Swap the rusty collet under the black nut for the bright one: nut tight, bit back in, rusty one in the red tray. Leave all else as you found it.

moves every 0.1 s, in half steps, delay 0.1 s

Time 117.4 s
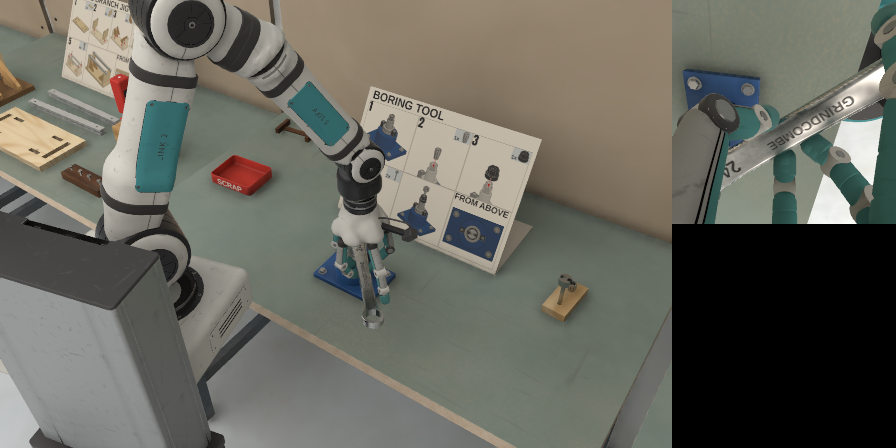C540 R502729487500600500401500488025t500481646i589471645m513517647r489517646l400467640e446587457

R510496472
R512496466
R512496466
R510494472
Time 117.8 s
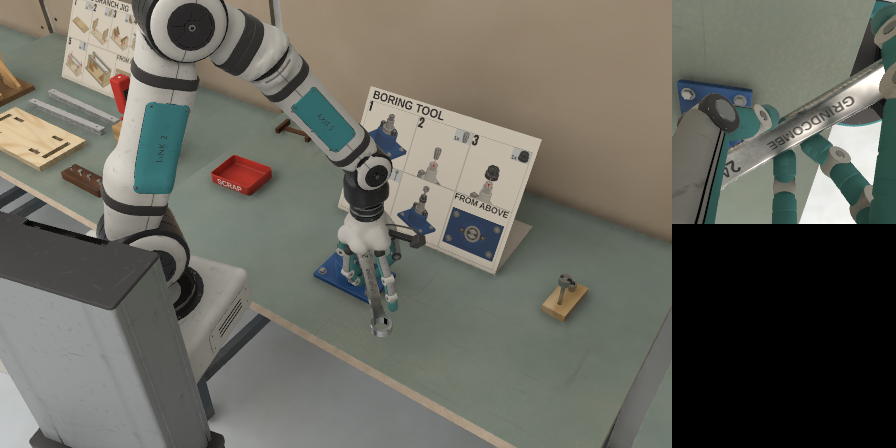C540 R504729482500600500401500487025t500480646i589471645m513517646r489517646l400467640e446586455

R505486483
R501476496
R490462512498502499500
R481456530498506499500
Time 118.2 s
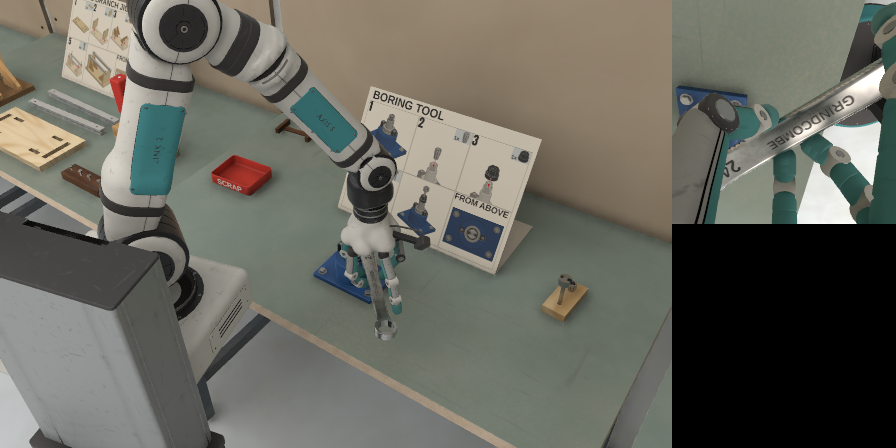C540 R505725479500600500401500487024t500480646i589471645m513516646r489517646l400467640e445586453

R462474558500510500500
R449498581500512500500
R441512597500514500500
R436514604502516501500
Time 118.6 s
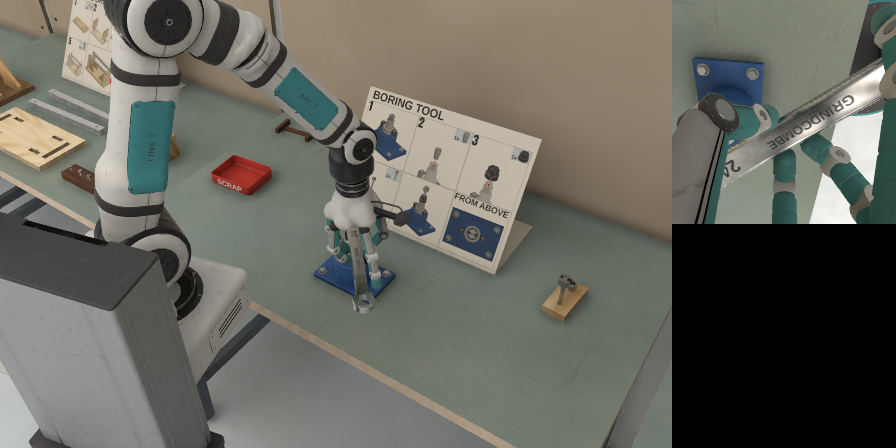C540 R495722496501600499400501496024t500480646i589471645m513516646r489516646l400467640e439584456

R434516606502516501500
R436516606502516501500
R436516606502516501500
R434516606502518501500
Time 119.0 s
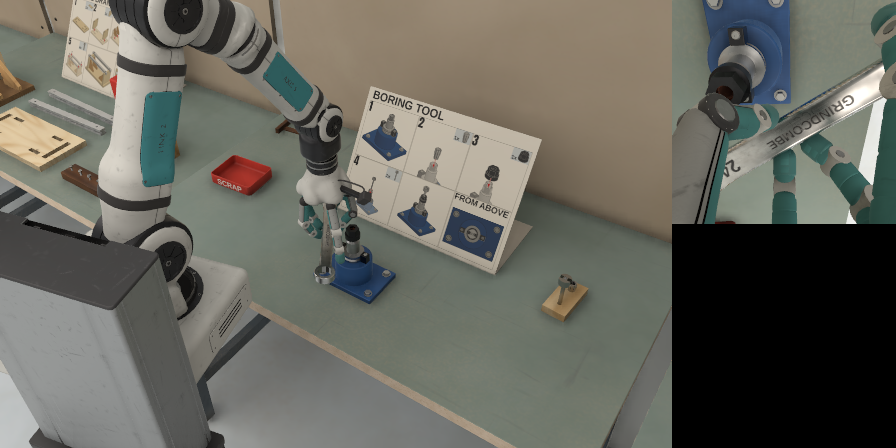C540 R483726516501600499400501507024t500480646i589471645m513516646r489516646l400467640e439586464

R434516606501518502500
R434514606501516502500
R436514606502516501500
R436516604504516501500
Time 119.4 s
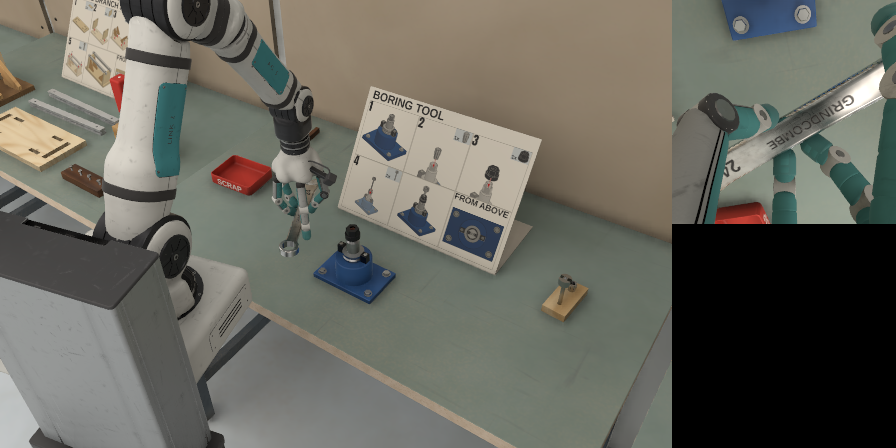C540 R467730542501600499402501521024t500480646i589471645m513516646r489516646l400467640e437592480

R436516604504516501500
R436516604502516501500
R436514606502516501500
R436514606502516501500
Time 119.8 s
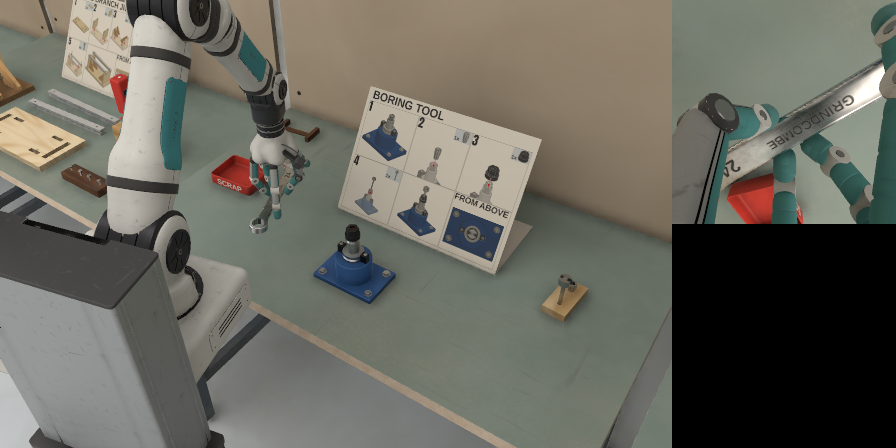C540 R453734564501600499405501532024t500480646i589471645m513516646r489516646l400467640e433600494

R436514604502516501500
R436516604502516501500
R436514604502516501500
R436514604502516501500t501511494m497491496r500491497
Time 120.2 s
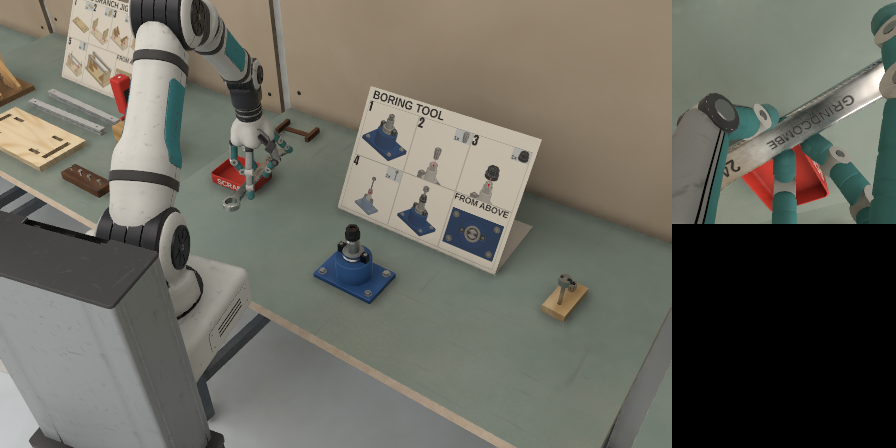C540 R439738587501600499410501543024t500480646i589471645m513516646r489516646l400467640e428612508

R437514603502516501500
R441514597502516501500
R452512580502514501500
R464512560502510501500
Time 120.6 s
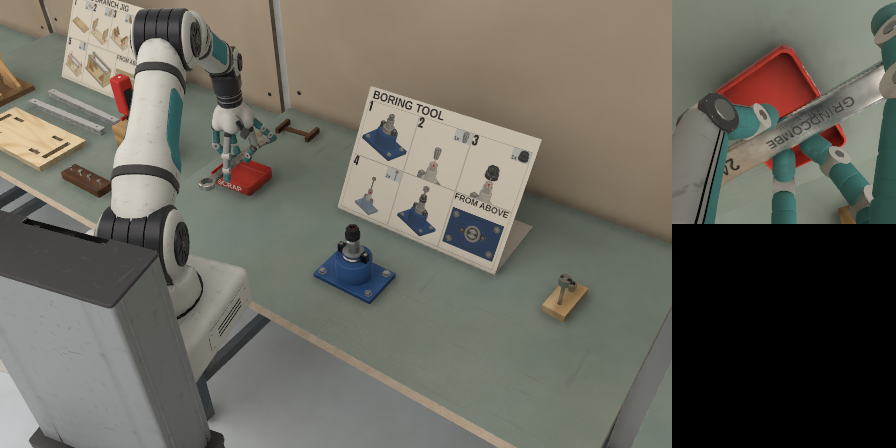C540 R428741606501600499415501552024t500480647i589471645m512516646r488516646l400467640e423624518

R479514536
R491514516504502501500
R497512503
R500506500
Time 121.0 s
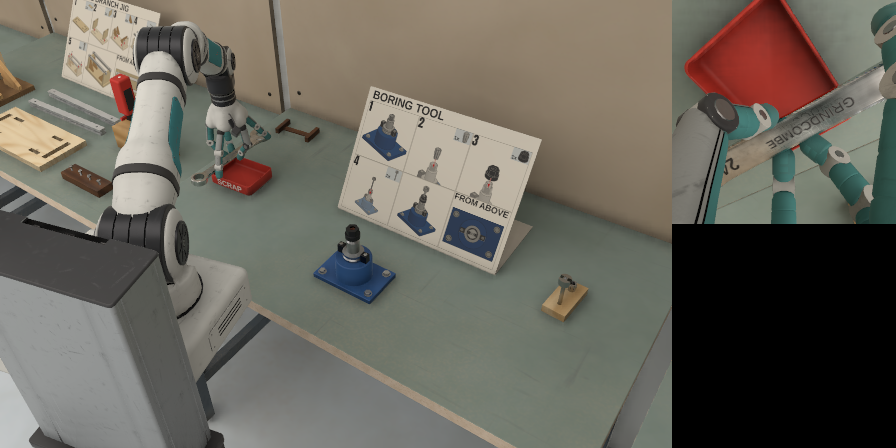C540 R424745614501600500417501556024t500480647i589471645m512516646r488516646l400467640e421634523

R501502498
hold
hold
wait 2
R501504498
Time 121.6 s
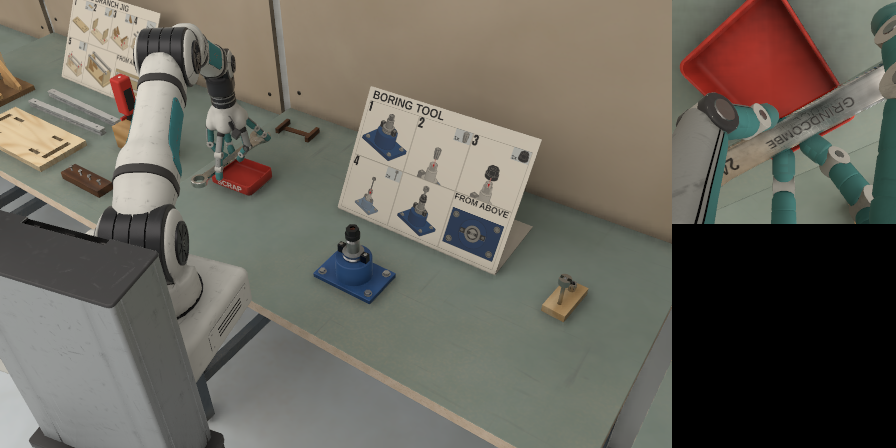C540 R423746614500600500417500555024t500480647i589471645m512516646r488516646l400467640e421634523

R501512498499498502500
R499522498
R501526498500498500500
R501524496
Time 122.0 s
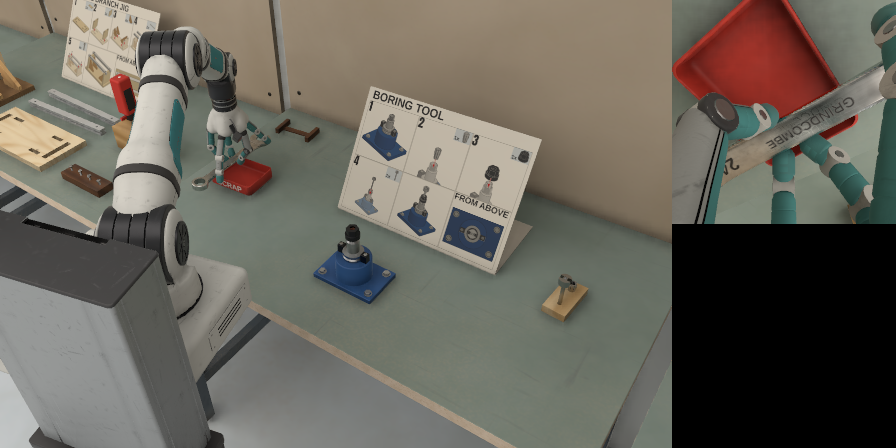C540 R423749614500600500416500555024t500480647i589471645m512516646r488516646l400467640e421637524

R501516496
R501508498
R501504498
hold
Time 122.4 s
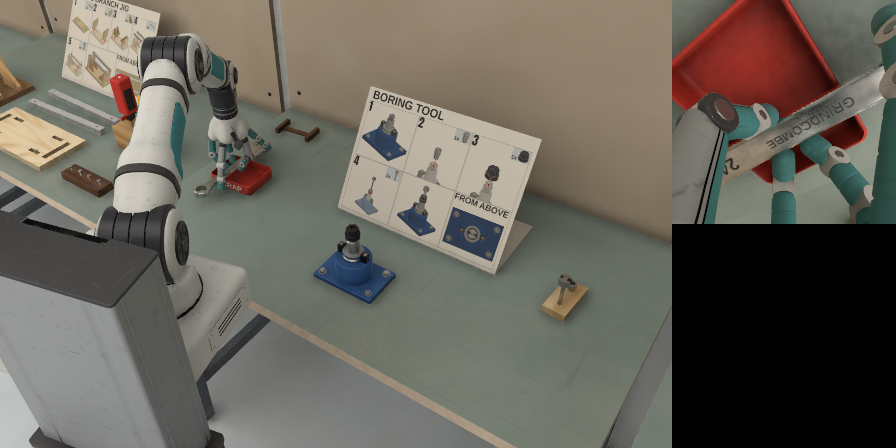C540 R423754614500600500416500554024t500480647i589471645m512516646r488516646l400467640e421639525

R501500496
hold
hold
Rt501509496m499494498r500494498
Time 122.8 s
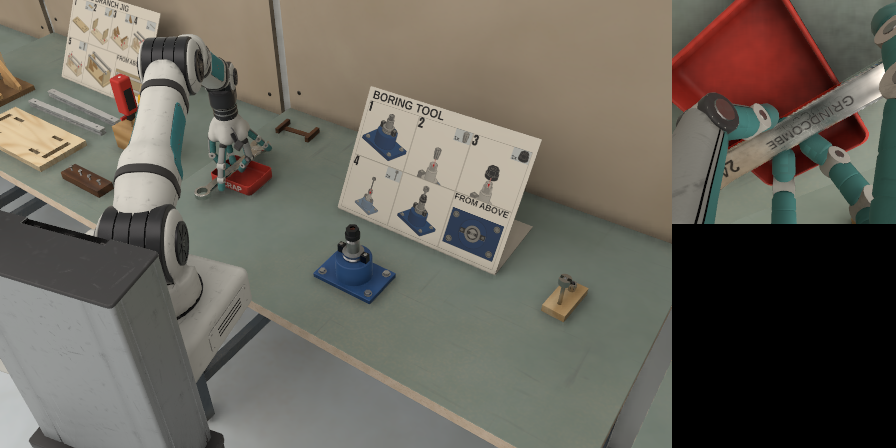C540 R423754614500600500416500554024t500480646i589471645m512516646r488516646l400467640e421639525

Rt500503498m500498499r500498499
Rt500499500m500500499r499500500
Rm500501500r499500500
Rt500499500m501501500r499500500
R501496498r499501500
